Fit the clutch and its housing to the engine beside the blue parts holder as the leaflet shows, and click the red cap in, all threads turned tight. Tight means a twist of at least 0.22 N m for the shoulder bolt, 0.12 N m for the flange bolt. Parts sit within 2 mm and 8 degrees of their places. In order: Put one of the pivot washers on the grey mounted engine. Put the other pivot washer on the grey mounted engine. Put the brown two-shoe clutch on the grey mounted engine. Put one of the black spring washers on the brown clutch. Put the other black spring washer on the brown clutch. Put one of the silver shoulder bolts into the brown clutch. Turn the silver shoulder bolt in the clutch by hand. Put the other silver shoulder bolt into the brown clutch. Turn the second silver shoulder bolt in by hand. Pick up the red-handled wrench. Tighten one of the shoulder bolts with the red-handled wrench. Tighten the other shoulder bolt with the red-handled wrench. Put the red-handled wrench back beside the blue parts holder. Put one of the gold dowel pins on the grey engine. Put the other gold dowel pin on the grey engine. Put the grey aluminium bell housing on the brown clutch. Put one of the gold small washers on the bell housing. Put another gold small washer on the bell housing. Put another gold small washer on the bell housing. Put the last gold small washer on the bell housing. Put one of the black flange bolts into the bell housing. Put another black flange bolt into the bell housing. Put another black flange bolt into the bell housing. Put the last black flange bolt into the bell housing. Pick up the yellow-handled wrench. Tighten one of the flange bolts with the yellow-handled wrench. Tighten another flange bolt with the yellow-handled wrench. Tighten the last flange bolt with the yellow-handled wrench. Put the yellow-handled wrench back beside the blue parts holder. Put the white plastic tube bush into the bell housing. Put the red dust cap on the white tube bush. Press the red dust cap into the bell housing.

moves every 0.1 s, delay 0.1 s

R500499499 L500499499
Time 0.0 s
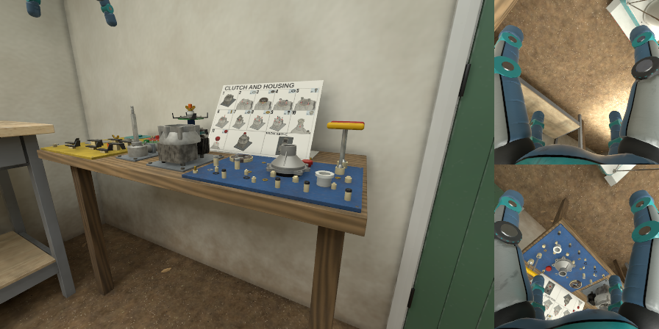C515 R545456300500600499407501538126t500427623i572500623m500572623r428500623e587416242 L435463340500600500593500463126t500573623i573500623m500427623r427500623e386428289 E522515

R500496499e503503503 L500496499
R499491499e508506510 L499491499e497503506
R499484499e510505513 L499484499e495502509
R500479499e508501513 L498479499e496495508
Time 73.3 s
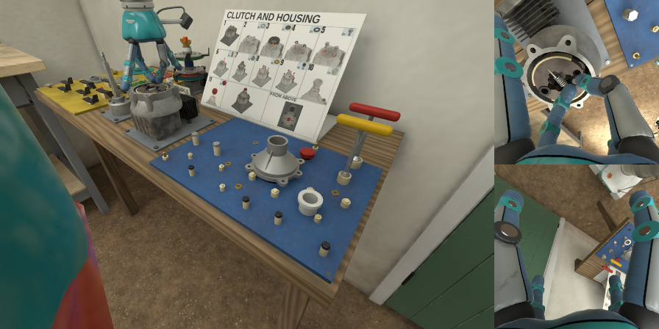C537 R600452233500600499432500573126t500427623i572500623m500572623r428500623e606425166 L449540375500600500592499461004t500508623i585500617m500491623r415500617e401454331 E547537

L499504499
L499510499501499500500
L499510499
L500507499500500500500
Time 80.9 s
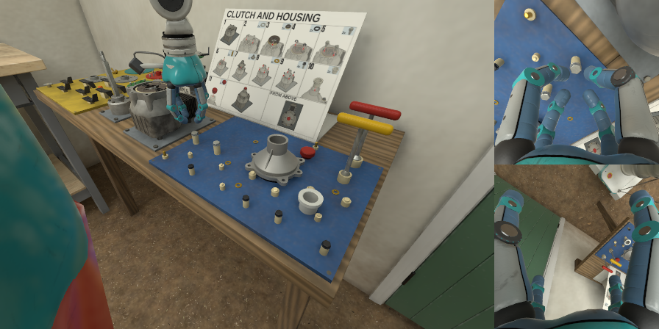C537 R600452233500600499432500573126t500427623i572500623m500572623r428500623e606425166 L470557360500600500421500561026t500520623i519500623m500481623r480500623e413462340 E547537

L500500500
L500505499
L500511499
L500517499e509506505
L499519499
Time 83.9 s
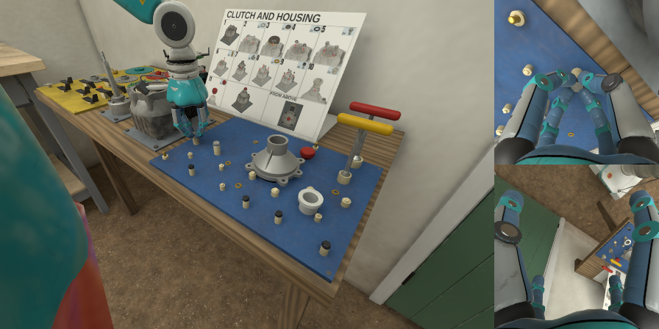C537 R600452233500600499432500573126t500427623i572500623m500572623r428500623e606425166 L470566360500600500422500562010t500511624i510500623m500488623r487500623e416466342 E547537

L500489500
L500489500
L500488499500499500500
L500484499500496500500
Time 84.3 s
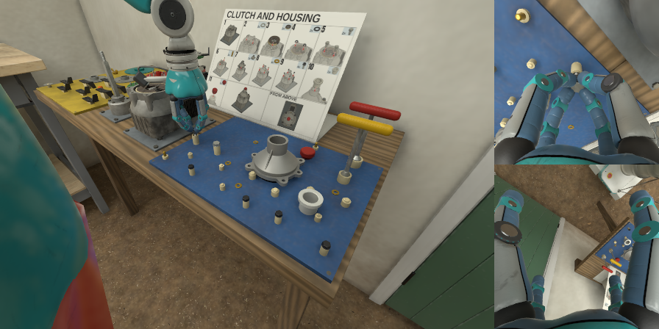C537 R600452233500600499432500573126t500427623i572500623m500572623r428500623e606425166 L470562360500600500422500562010t500511624i509500623m500488623r487500623e415464341 E547537

L499479500500493500500
L496469503500488500500i487500493m499518490r516500491
L492461505500484500500
L485458510500481500500
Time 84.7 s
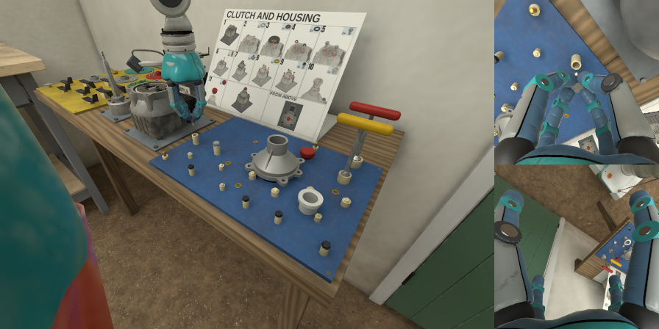C537 R600452233500600499432500573126t500427623i572500623m500572623r428500623e606425166 L470553360500600500415500553010t500511624i509500622m500488623r487500623e412460339 E547537

L478461515500479500500i488500493m499518490
L473470519500480500500m498518490
L471480520500483500500m498518490
L475489518499486500500m498518490
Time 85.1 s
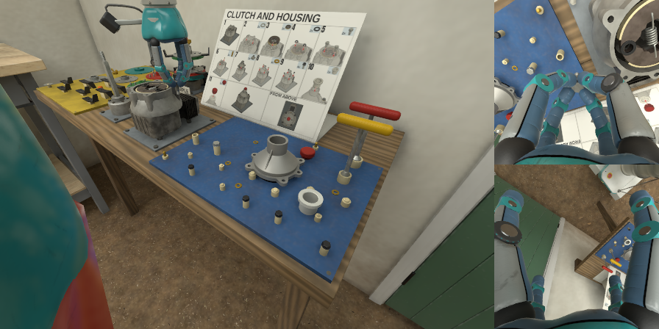C537 R600452233500600499432500573126t500427623i572500623m500572623r428500623e606425166 L461538366500600500404500527010t500511624i509500623m500488623r487500623e404454333 E547537

L479494515500489500500m498518490
L478497515500489500500m498518490
L475498518500487500500m498518490
L471499520500485500500m498518490r517500490
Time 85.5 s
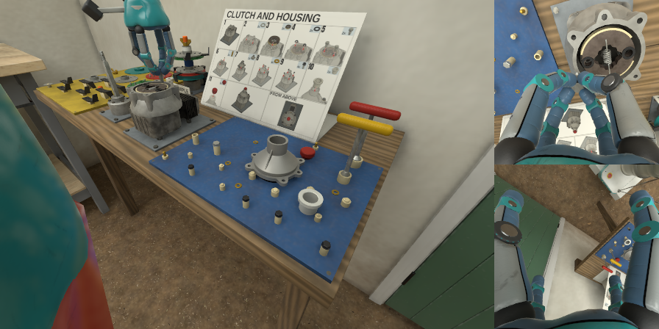C537 R600452233500600499432500573126t500427623i572500623m500572623r428500623e606425166 L451535374501600500400501508010t500511624i509500623m500488623r487500623e400452330 E547537

L471500520501485500500m497518490
L478502515500488500500t499487492m497518490
L487503509500493500500t499487492m497518490
L494503504500496500500t499487493m497518490
